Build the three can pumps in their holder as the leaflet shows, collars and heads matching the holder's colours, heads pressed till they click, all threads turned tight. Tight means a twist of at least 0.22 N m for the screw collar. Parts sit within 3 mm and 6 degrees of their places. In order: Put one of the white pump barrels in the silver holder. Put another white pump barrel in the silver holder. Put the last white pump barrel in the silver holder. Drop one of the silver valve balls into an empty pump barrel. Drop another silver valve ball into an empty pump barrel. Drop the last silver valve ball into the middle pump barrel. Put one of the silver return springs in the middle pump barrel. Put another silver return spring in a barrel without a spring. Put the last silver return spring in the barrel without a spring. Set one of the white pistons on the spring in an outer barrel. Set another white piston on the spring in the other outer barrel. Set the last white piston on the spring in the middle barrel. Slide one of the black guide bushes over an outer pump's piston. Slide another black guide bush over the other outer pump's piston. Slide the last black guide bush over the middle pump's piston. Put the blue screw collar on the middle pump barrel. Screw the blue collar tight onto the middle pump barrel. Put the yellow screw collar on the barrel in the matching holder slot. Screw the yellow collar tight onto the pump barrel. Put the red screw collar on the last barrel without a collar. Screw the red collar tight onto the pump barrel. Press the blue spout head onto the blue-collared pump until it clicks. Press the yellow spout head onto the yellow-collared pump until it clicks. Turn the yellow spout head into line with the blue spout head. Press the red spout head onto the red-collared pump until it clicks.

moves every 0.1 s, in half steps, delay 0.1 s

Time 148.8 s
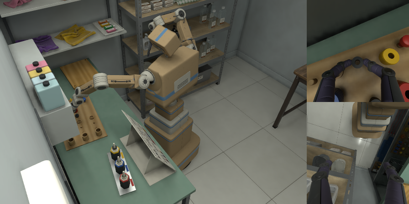C543 R498792725500600500431500427126t500426646i500574647e549722746 L330844578441581495490499599026t500521646i500478646e413751570

L504488498t500487495i500520492
L507472498t500485494i500523490
L517456485500494497500t500484494i500523491
L537450463502486494500
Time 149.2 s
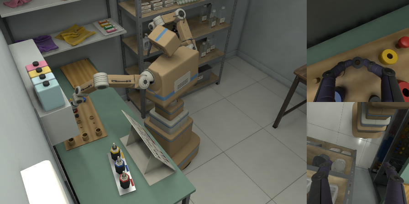C543 R498792725500600500431500427126t500426646i500574647e549722746 L331841578441581495490499599023t500519645i500480646e414749570

L558452441508478491500
L569462427509472489500
L575468419509466486500
L577472418508466486500
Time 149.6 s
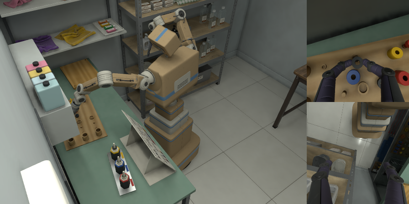C543 R498792725500600500431500427126t500426646i500574647e549722746 L343833565448585489473496596023t500519645i500480646e423741564

L578472419507466488500
L579472418506466489500
L579470418504464488500
L579472418504464488500
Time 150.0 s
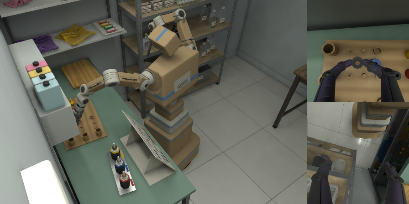C543 R498792725500600500431500427126t500426646i500574647e549722746 L358828548458589483451493587023t500519645i500480646e433734558

L578472419503464490500
L577472418502464491500
L575470419502464491500
L577470418500464490500
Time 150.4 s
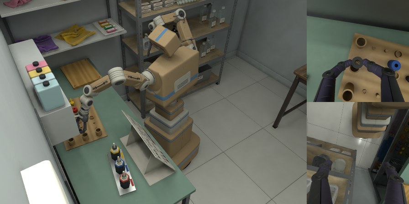C543 R498792725500600500431500427126t500426646i500574647e549722746 L374823531469592476430495571023t500519645i500480646e443729555

L575472419499466492500
L577472418498464493500
L577472421497464495500
L576472422497464495500
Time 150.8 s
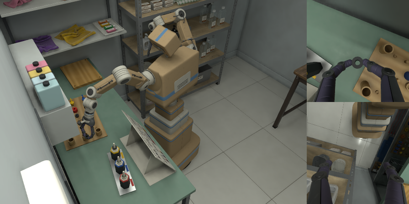C543 R498792725500600500431500427126t500426646i500574647e549722746 L388818516480593470416499554023t500519645i500480646e450726553

L577472421495464496500
L575472419494466495500
L577472418493464497500
L575472419493464497500
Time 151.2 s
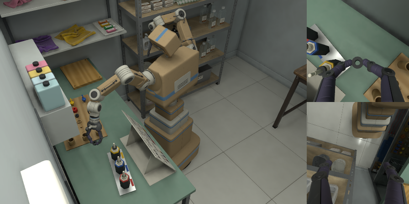C543 R498792725500600500431500427126t500426646i500574647e549722746 L406813497492593463404503528023t500519645i500480646e455725552

L577472421491466498500
L576474422488466498500
L577472421488466498500
L574474421488466498500
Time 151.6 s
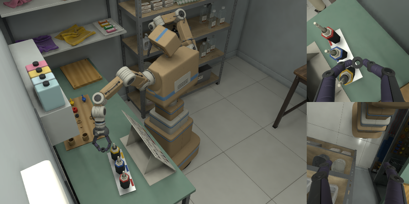C543 R498792725500600500431500427126t500426646i500574647e549722746 L420808482502591458400505506023t500519645i500480646e456726551

L575472419487466500500
L576474422484468500500
L578472419484468500500
L574474421484468500500
